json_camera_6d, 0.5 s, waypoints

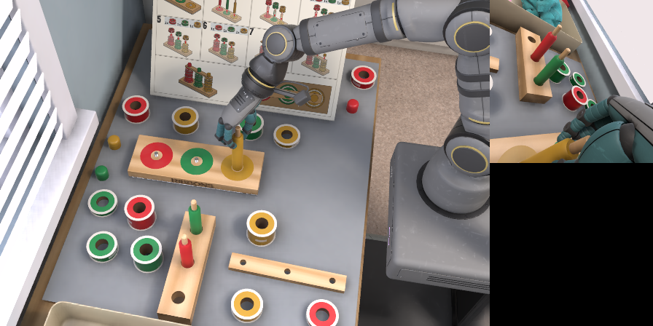R -14 -47 1184, -1 56 83, -85 44 -30, 14, tips 12 25 105, 20 52 105, 5 52 105. Base. Camera 1848, 2 -56 -83
{"arm": {"position": [-0.014, -0.047, 1.184], "rotation": [0.531, 0.701, -0.476, -0.847, 0.436, -0.304], "gripper": 0.014, "thumb": [0.012, 0.025, 0.105], "index": [0.020, 0.052, 0.105], "middle": [0.005, 0.052, 0.105]}, "base": [0.000, 0.000, 0.000]}

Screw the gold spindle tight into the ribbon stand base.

{"arm": {"position": [-0.014, -0.047, 1.184], "rotation": [-0.248, 0.797, -0.550, -0.969, -0.210, 0.131], "gripper": 0.000, "thumb": [0.014, 0.039, 0.100], "index": [0.019, 0.046, 0.103], "middle": [0.005, 0.045, 0.103]}, "base": [0.000, 0.000, 0.000]}
